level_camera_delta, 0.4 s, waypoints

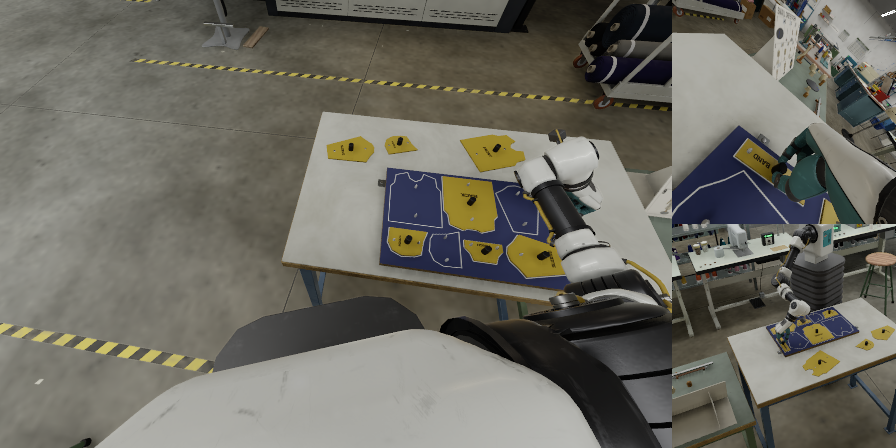R 602 599 388, 4 100 -1, 99 -4 -10, 4, tips 16 33 124, 16 60 126, 7 45 63, -10 43 56, -22 41 51. Base. Camera 1489, 0 87 49, 100 0 0

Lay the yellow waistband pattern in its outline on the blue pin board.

R500497500500500500508t500493500i500507500m500500501r500500501l500499501
